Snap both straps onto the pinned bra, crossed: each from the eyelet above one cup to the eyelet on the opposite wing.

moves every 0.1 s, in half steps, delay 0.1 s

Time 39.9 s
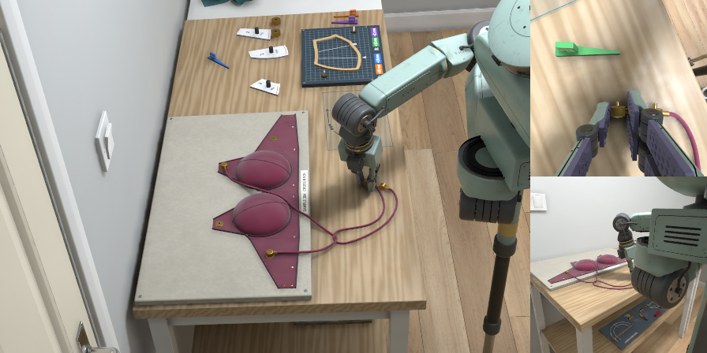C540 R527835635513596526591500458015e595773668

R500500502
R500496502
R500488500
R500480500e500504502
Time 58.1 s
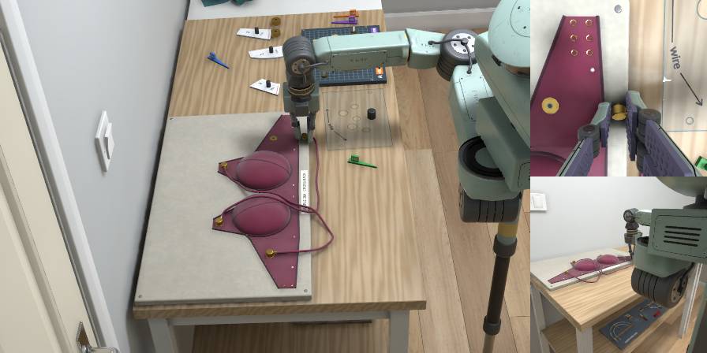C540 R493831678501598519600500497015e582779671

hold
R488482508496510499500
R475462511490524500500
R459462507476546505500
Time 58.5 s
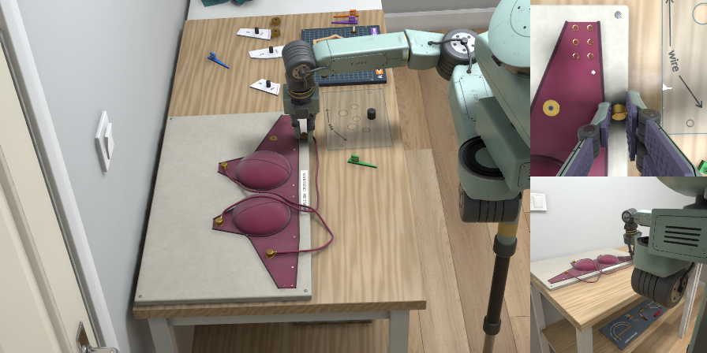C540 R491828679502598520600500492015e579777670

R450476505467568511500e447516500
R446492502464578516500e458528505
R449498497465578519500
R458500495473562519500
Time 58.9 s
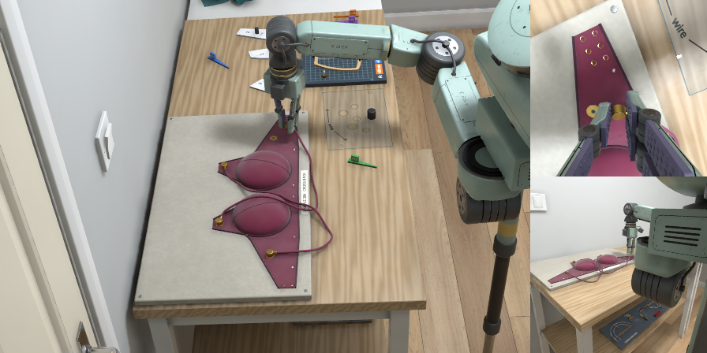C540 R482824680498600498587501451015e571781670

R464500494482544516500
R478500497492524510500
hold
hold
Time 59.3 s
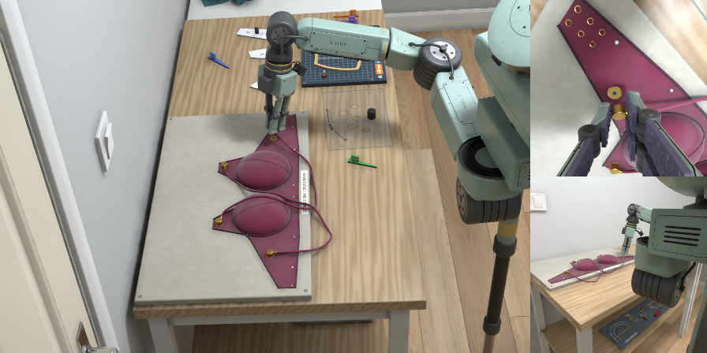C540 R474824679484598486564500423015e571784671

hold
hold
R499518504500500502500
R499532506498500502500
